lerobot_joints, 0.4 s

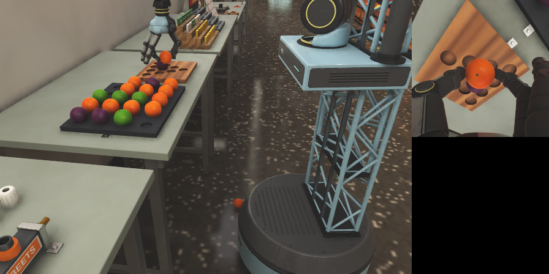R joints 35 38 4 102 -4 40 -58, 638 -349 921, 1 0 -100, 87 50 1, 51, tips 0 -39 176, 30 103 173, 0 35 178, -30 95 176. Torso joints 518. Camera 448 1068 1318, 1 -86 -51, -100 0 -2
{"j1.pos": 34.6, "j2.pos": 38.4, "j3.pos": 4.4, "j4.pos": 101.7, "j5.pos": -3.8, "j6.pos": 39.5, "j7.pos": -58.2, "grip.pos": 34, "thumb_x.pos": 0.0, "thumb_y.pos": -39.2, "thumb_z.pos": 175.7, "index_x.pos": 30.3, "index_y.pos": 103.1, "index_z.pos": 173.0, "middle_x.pos": 0.0, "middle_y.pos": 35.3, "middle_z.pos": 177.9, "ring_x.pos": -30.3, "ring_y.pos": 94.8, "ring_z.pos": 176.0, "t1.pos": 518.2}

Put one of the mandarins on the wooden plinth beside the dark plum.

{"j1.pos": 36.9, "j2.pos": 39.0, "j3.pos": 4.2, "j4.pos": 103.1, "j5.pos": -4.2, "j6.pos": 37.7, "j7.pos": -60.4, "grip.pos": 24, "thumb_x.pos": 0.0, "thumb_y.pos": -31.1, "thumb_z.pos": 173.7, "index_x.pos": 30.3, "index_y.pos": 106.0, "index_z.pos": 171.4, "middle_x.pos": 0.0, "middle_y.pos": 24.1, "middle_z.pos": 175.4, "ring_x.pos": -30.3, "ring_y.pos": 94.4, "ring_z.pos": 176.2, "t1.pos": 518.3}
